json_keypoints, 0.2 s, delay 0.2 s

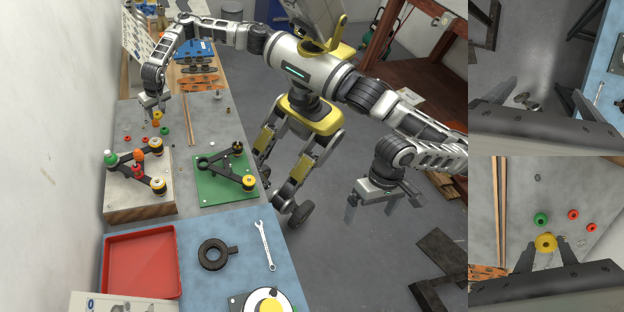R 449 -375 102, 0 -17 -98, 100 -3 0, 43. L 303 434 208, 13 22 -97, 87 -50 0, 110. Base. Camera 793 411 836, -45 -44 -78, -73 68 3
{"right": {"points": [449.3, -354.1, 220.0, 417.8, -374.2, 101.7, 480.7, -375.9, 102.0]}, "left": {"points": [287.4, 407.4, 324.2, 359.0, 401.6, 208.1, 246.4, 466.6, 208.2]}, "base": [0.0, 0.0, 0.000]}

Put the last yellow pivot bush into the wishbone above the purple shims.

{"right": {"points": [414.0, -262.6, 234.3, 382.6, -273.3, 116.0, 432.8, -290.2, 116.0]}, "left": {"points": [287.4, 407.4, 324.0, 359.1, 401.5, 208.0, 246.5, 466.5, 208.0]}, "base": [-0.2, 0.0, 0.000]}
